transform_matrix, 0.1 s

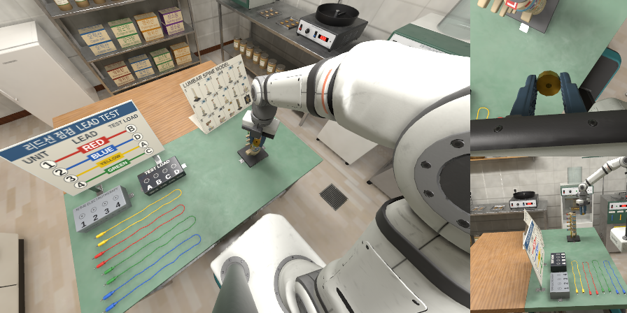R 242 426 273, 0 1 -100, 46 -89 0, 28. Base. Head 52 60. Camera -35 203 754, 31 40 -86, 79 -61 0
matrix: 0.887 0.462 0.000 0.242 0.462 -0.887 0.005 0.426 0.003 -0.005 -1.000 0.273; gripper: 0.028
base: 0.000 0.000 0.000
head: 0.909 1.040

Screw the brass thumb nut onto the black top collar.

matrix: 0.896 0.444 0.007 0.278 0.444 -0.896 -0.001 0.456 0.006 0.004 -1.000 0.305; gripper: 0.000
head: 0.907 1.040
